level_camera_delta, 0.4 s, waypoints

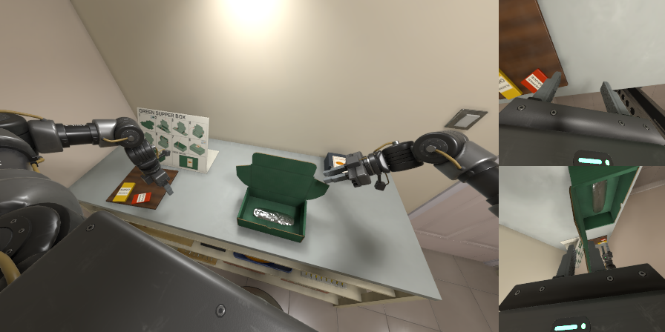R 282 469 375, -72 67 19, -28 -3 -96, 24. L -370 596 418, 0 100 0, 81 0 -59, 75. Base. Camera 1574, 0 74 67, 100 0 0

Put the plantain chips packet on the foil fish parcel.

R500500500 L330500532500447500500 B500500500
